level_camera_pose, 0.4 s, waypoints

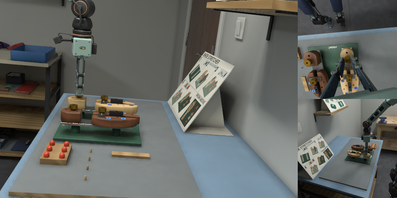R -216 298 1200, 0 100 1, -26 0 97, 24. Base. Camera 1229, 3 25 97, 99 -10 0
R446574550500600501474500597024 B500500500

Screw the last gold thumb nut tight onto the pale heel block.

R446574550500600501474500596034
